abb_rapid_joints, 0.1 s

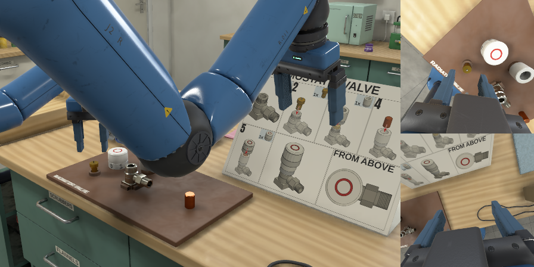R joints -3 33 98 0 -114 3, 635 -184 269, 28 2 -96, 1 -100 -2, 94. L joints 13 9 101 0 -110 35, 475 304 90, 0 0 -100, 74 -67 0, 48. Torso joints 786. Camera -15 -596 503, 64 68 -36, 73 -68 1
T_ROB_R: MoveAbsJ [-3.1,32.8,97.6,0.2,-114.2,3.0], vmax, fine, tool0;
T_ROB_R: g_MoveTo 94.0;
T_ROB_L: MoveAbsJ [12.7,9.2,101.2,0.2,-110.4,34.9], vmax, fine, tool0;
T_ROB_L: g_MoveTo 47.6;
Set_torso [786.2];

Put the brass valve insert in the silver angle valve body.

T_ROB_R: MoveAbsJ [-3.2,32.8,97.6,0.2,-114.2,3.1], vmax, fine, tool0;
T_ROB_L: MoveAbsJ [12.8,8.9,99.9,0.2,-108.9,34.8], vmax, fine, tool0;
